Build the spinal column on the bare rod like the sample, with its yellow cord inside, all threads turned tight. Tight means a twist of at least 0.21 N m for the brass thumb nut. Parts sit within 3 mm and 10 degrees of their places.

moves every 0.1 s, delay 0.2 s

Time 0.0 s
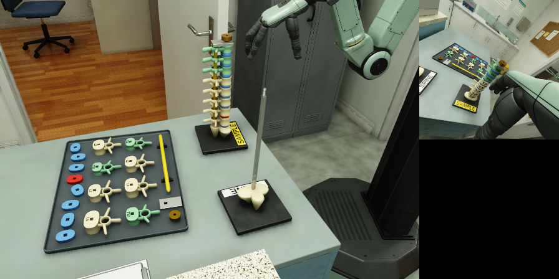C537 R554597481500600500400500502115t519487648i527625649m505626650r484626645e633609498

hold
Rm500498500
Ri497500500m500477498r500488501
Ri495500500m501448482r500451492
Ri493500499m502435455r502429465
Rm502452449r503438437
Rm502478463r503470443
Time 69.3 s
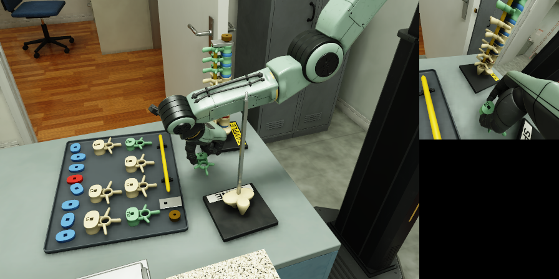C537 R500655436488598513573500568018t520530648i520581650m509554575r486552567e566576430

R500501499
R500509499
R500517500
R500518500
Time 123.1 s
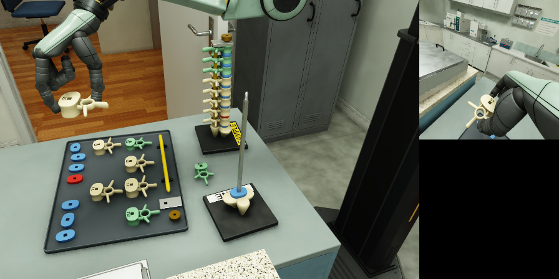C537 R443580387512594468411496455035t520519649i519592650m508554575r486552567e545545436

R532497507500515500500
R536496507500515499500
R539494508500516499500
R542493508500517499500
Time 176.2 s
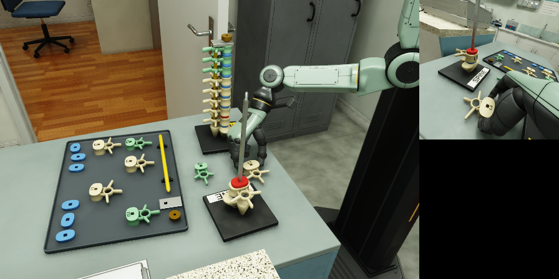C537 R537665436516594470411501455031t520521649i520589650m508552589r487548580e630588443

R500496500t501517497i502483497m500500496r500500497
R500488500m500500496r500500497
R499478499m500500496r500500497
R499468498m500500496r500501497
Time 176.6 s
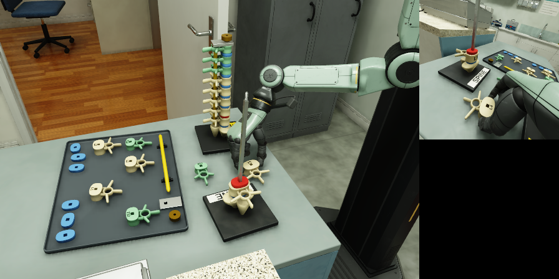C537 R537663436516594470411501455028t520523648i519588650m508553583r487548575e630587443

R494461496500501500500m500500496r500501497
R486456491500502500500
R481453488500502500500m500501497r500501497
R479454487500502500500
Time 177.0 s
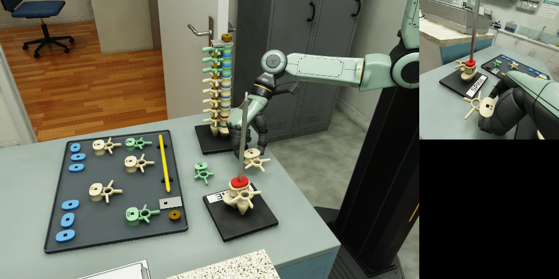C537 R535651435515594470410500456028t520523649i519588650m508553579r487549571e632587443

R478454487
R479454487499501499500r500501498
R480454488499501499500
R480453488499501500500
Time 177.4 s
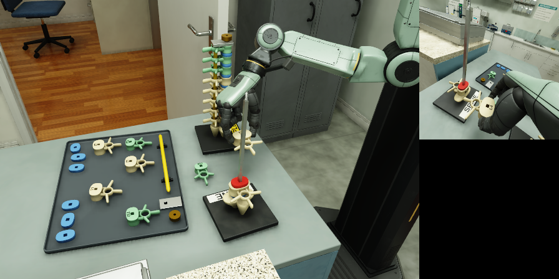C537 R526630429514594470409500458029t519523649i519588650m508554576r487550569e627588446

R480453487
R481453486500501500500
R483453486
R485452485499501500500
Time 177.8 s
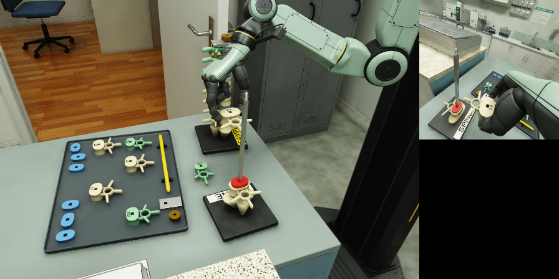C537 R517609423514594469408501460029t519523649i519588650m508554576r487551567e614588448

R487452482
R489454479
R495458475500501500500
R504467470500502500500
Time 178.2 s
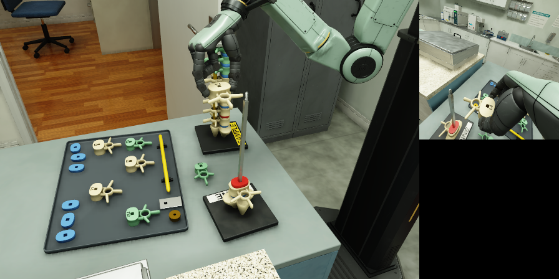C537 R510587416514594469408501461029t519523649i519588650m508554576r487551567e598586448

R510479471
R513493477499501500500
R510501486
hold
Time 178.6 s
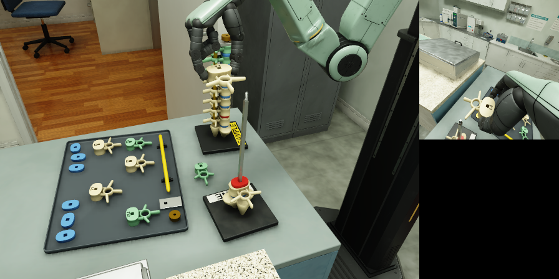C537 R511573404513594469407501463029t519523649i519588650m508554576r487551567e588583444

R500500500
hold
hold
R512501497
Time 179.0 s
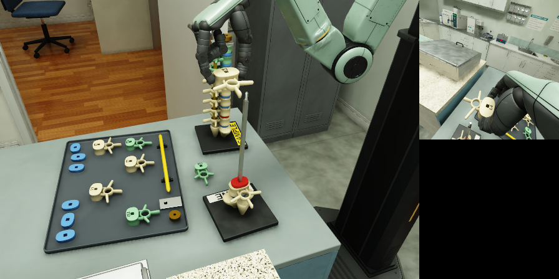C537 R514573400513594468407500464029t519523649i519588650m508554576r487551567e590584443

R522503495500501500500
R524503494
R521503495
R512506497
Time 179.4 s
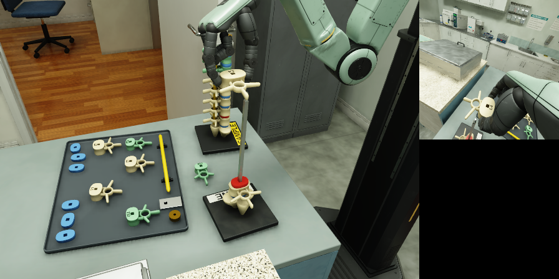C537 R518574399512594468407500464029t519523649i519588650m508554576r487551567e594585443

R503509499
R500512500
R500514501
R500517501
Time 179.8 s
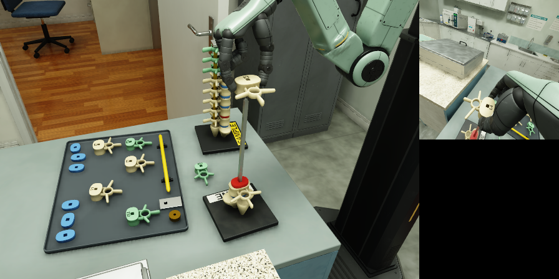C537 R524576398512594468406500465029t519523649i519588650m508554576r487551567e601587443

R500521500
R500528500
R500537500
R500545500
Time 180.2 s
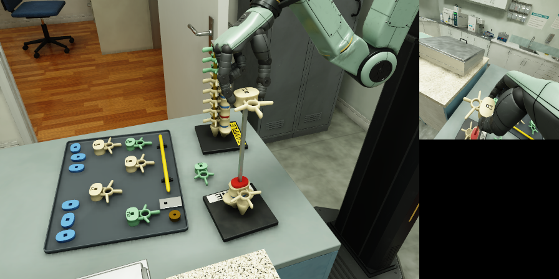C537 R524584398513594468407501464029t519523649i519588650m508554576r487551567e607588445

R500551500
R500554500
R500553500
R500553500
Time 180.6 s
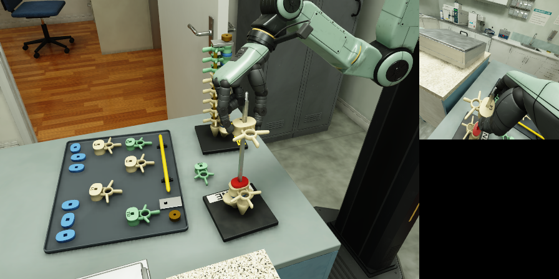C537 R524604398513594468407501464029t519523649i519588650m508554576r487551567e619588447

R500551500
R500542500
R500531500
R500520500
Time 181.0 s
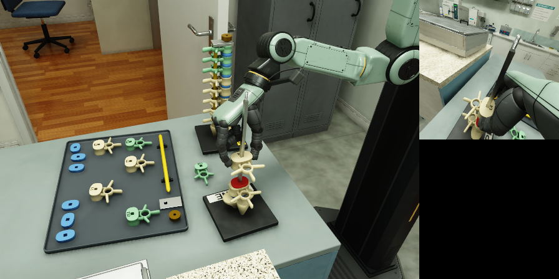C537 R524630398513594468407501464029t519523649i519588650m508554576r487551567e627588449

R500512500
R500505500
hold
hold
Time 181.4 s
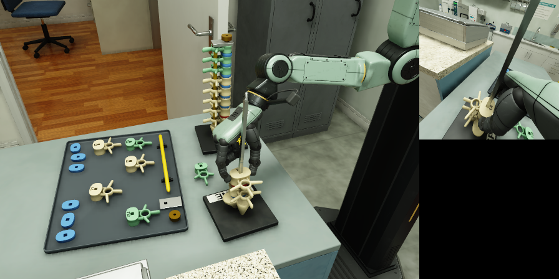C537 R524638398513594468407501464029t519523649i519588650m508554576r487551567e627588449

Rt500516497i502484497r500501500
Rt500511499i501492500
Rt500496502i501507502m500499504r500500502
Rt500480502i499527501m500499508r500498506
Rt500470500i500534498m500499511
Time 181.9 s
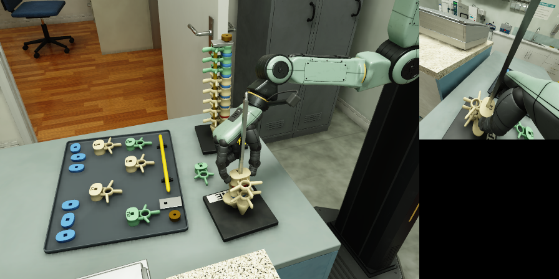C537 R524638398512594468406500465030t519522649i519589651m508553577r487552567e628588449

Rt501474498i500525497m500499509r500497509
Rt500483497i501513497m500500506r500498508
Rt500491498r500499506
hold
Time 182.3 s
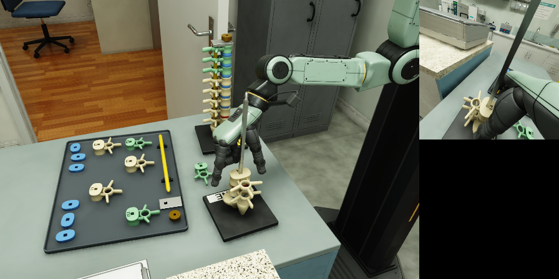C537 R524638398513594468406500465075t520492649i519622649m508552588r487548577e628588449

hold
R498491506t500502501i500498501
R494481512t500506501i500494501
R487476520499502500500t500509501i500491501
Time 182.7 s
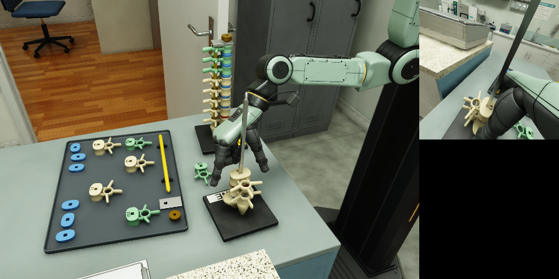C537 R524638398513594468407500465081t519487648i520623649m508552589r487548580e628588449

R478476524498504500500t500511501i500490500
R466478516497506500500i500490499
R456481505497508500500t501507500i500490499
R453484497497508501500t500504499i499490496
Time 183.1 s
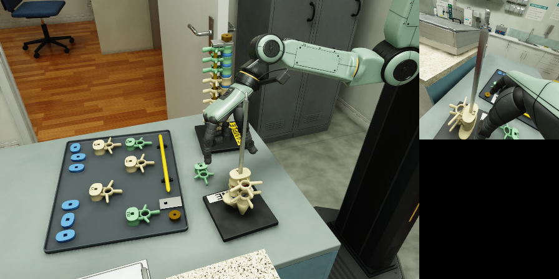C537 R516627407511593465405499469066t519497649i520611650m508552589r487548580e624588448

R453485494496508502500t500502498i500490491
R454484492496508502500t499505499i501490486
R455484490496509502500t500508499i502492486
R455485489496509502500t500509496i501496492
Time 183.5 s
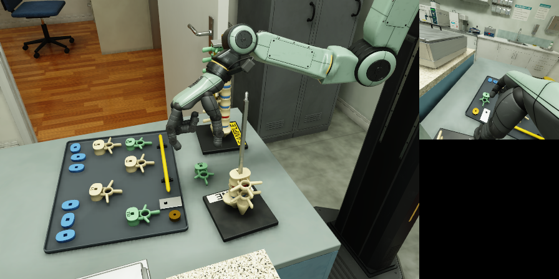C537 R492619405504591458402496482050t519504649i520595641m508552589r487548580e603587446

R454486488496509502500t501510489i501497494
R455486487497509503500t502511482
R455486487497510503500t502510489
R456485486496510503500t499502502i500497499m500500498r500500498
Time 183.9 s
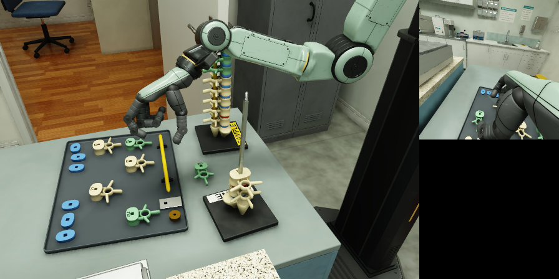C537 R474613400497588453400494494036t520516642i522590631m508552589r487548580e591584444

R456485485497510504500t499499500i500501500m500501500r500501500
R456486484497510504500t500500497i500500501m500500501r500500501
R456486483497511504500t500503495i500499500m499500500r500501500
R456485483497511504500t501500496i500501500m500500501r500500501
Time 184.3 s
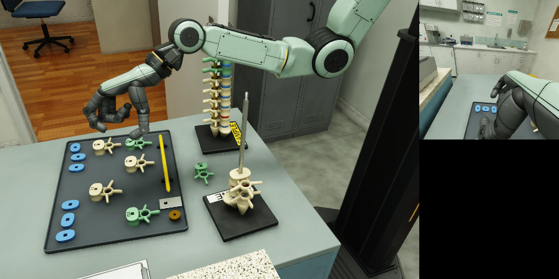C537 R451605393485585449401490511031t521521635i522589630m508553589r487549579e573577438

R457485483497511504500t501501496i500501500
R459487484497511504500t501500497
R463488485497510504500
R472491488498507504500t500500499
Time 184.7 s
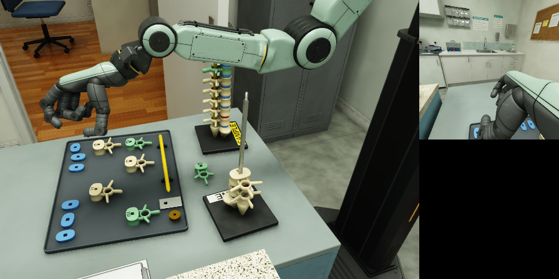C537 R433599386474582448404486526029t522522630i522589630m508553590r487549580e562570434

R481494491499505503500
R491497496
R498499499500501501500
hold
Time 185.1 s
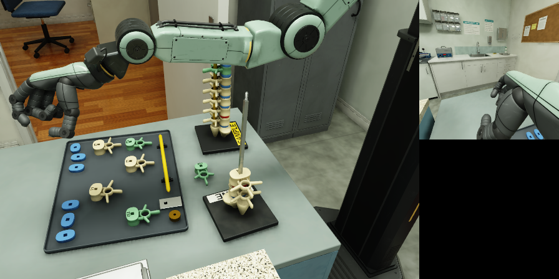C537 R421596382466579449408483535029t522523629i522590630m508553590r487549580e553561428

hold
hold
hold
R501501500
R501504500e500505500
